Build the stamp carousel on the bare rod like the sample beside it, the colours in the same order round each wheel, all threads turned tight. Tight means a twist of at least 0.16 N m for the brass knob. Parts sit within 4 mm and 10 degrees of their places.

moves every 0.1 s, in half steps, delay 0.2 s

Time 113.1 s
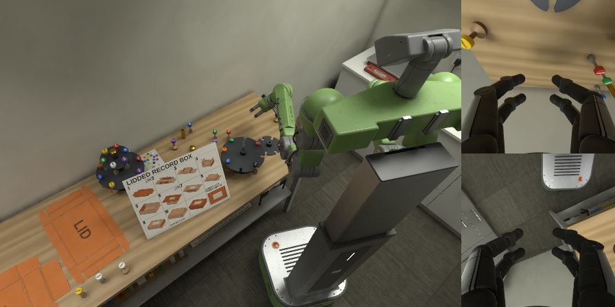C552 R668782514500600500403500477046t518469646i518531647m482531647r482469647e668746442 L549793554464585539425500433041t518529647i518471646m482472646r482529646e571747451

L614532542518498514500
L598526535515498512500
L569518523511500510500
L539512513506500506500
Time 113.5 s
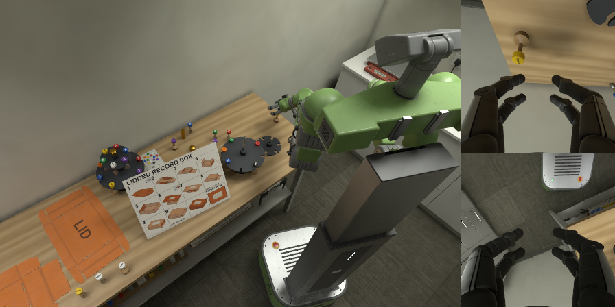C552 R668782514500600500403500477046t518469646i518531647m482531647r482469647e668746442 L575799565453573549427500432041t518529647i518471646m482472646r482529646e584747460

L514506503
hold
hold
hold
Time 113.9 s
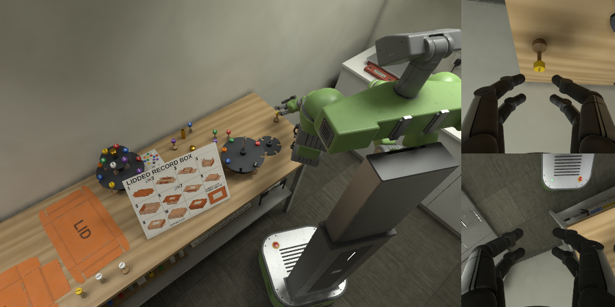C552 R668782514500600500403500477046t518469646i518531647m482531647r482469647e668746442 L580801567451571551427499431041t518529647i518471646m482472646r482529646e587745462

L499498498
hold
L497498499
hold
hold
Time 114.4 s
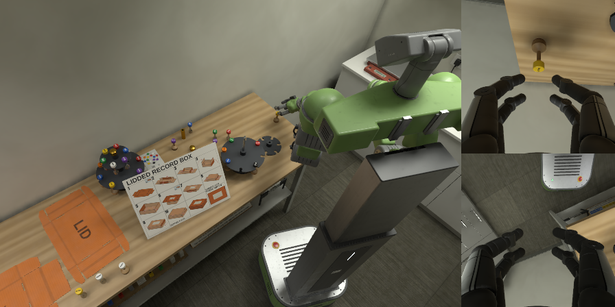C552 R668782514500600500403500477046t518469646i518531647m482531647r482469647e668746442 L580801567451571551427500432041t518529647i518471646m482472646r482529646e587746462

hold
L488520507503500501500t500496500i500504500m500503500r500496500
L479538516t500492498i500511498m500511498r500490498
L477544517t500498500i500501500m500502500r500499500
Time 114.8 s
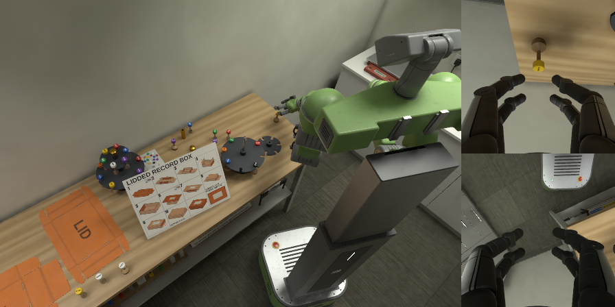C552 R668782514500600500403500477046t518469646i518531647m482531647r482469647e668746442 L580801568451571551427500432041t518529647i518471646m482472646r482528646e587746462

L483536515t500495499i500508498m500508498r500493499
L491522508499502498500t500502501i500497501m500497501r500502501
L496506500r500502501
hold
